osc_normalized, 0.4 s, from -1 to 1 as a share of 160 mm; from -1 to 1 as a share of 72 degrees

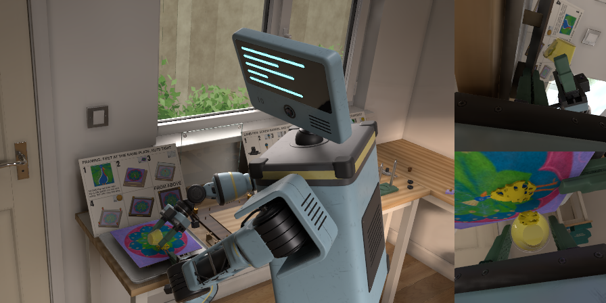R 571 -100 84, 34 71 -62, -90 43 0, 59. L 504 -95 36, 86 -51 0, 0 0 100, 2. Base. Camera -225 1165 1051, 37 -85 -38, -90 -43 8

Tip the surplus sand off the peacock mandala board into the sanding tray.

[-0.033, -0.075, 0.002, 0.053, -0.023, 0.000, -0.04, 0.000, 0.000, 0.000, 0.000, 0.000, 0.000, 1.00, 0.000, 0.000, 0.000]
